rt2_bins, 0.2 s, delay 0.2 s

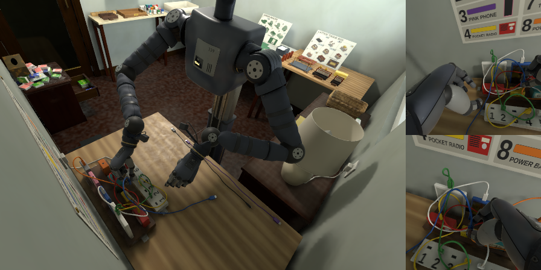R 570 67 144, 6 47 -88, 100 -4 5, 0, tips 15 36 124, 16 55 126, 7 45 62, -10 42 56, -22 41 51. L 474 204 214, 37 -32 -87, -87 -45 -20, 15, tips 15 -26 124, 15 -68 125, 6 -44 74, -10 -41 66, -21 -39 59. Base. Camera 708 497 856, -56 -42 -72, -69 71 12

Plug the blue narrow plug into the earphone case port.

0 135 129 118 128 129 126 255 128 128 128 128 128 128 128 128 128 128 128 128 128 128 128 130 132 119 126 128 132 215 128 128 128 128 128 128 128 128 128 128 128 128 128 128 128 128 128 128
